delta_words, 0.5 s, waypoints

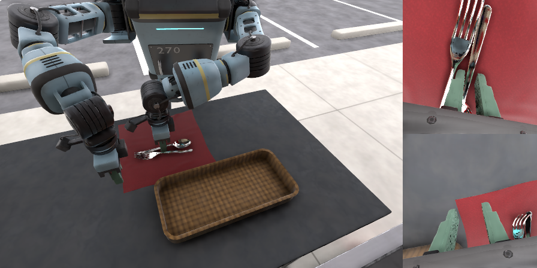R -223 487 313, 0 100 0, -34 0 94, 35. L -121 537 457, 0 100 0, -27 0 96, 16. Base. Camera 552, 1 72 69, 100 -2 0

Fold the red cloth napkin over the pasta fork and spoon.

R left 1 tipaway 0 L right 2 up 48 tipaway 0 close 3 B500500500
